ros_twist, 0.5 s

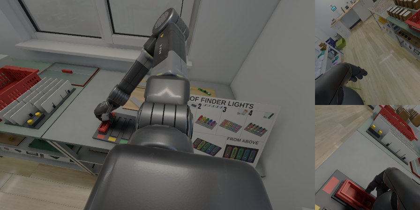R 326 -424 49, 0 0 -100, 100 -6 0, 19, tips 16 23 124, 15 69 125, 6 45 62, -10 42 56, -22 41 51. L 517 139 524, 0 0 -100, -100 0 0, 96, tips 15 12 123, 21 -106 124, 4 -106 125, -13 -107 122, -28 -104 102. Base. Head -81 47. Camera 23 -81 601, 7 -67 -74, -99 -15 4

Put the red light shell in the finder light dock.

right_twist: {linear: {x: 0.001, y: 0.000, z: -0.026}, angular: {x: 0.00, y: 0.02, z: 0.00}}
right_gripper: {position: 0.003}
right_thumb: {thumb_x: 0.000, thumb_y: 0.000, thumb_z: 0.000}
right_index: {index_x: 0.000, index_y: 0.000, index_z: 0.000}
right_middle: {middle_x: 0.000, middle_y: 0.000, middle_z: 0.000}
right_ring: {ring_x: 0.000, ring_y: 0.000, ring_z: 0.000}
right_little: {little_x: 0.000, little_y: 0.000, little_z: 0.000}
left_twist: {linear: {x: 0.000, y: 0.000, z: 0.000}, angular: {x: 0.00, y: 0.00, z: 0.00}}
left_gripper: {position: 0.096}
left_thumb: {thumb_x: 0.000, thumb_y: 0.000, thumb_z: 0.000}
left_index: {index_x: 0.000, index_y: 0.000, index_z: 0.000}
left_middle: {middle_x: 0.000, middle_y: 0.000, middle_z: 0.000}
left_ring: {ring_x: 0.000, ring_y: 0.000, ring_z: 0.000}
left_little: {little_x: 0.000, little_y: 0.000, little_z: 0.000}
cmd_vel: {linear: {x: 0.000, y: 0.000}, angular: {z: 0.000}}
head: {pan: 0.00, tilt: 0.00}
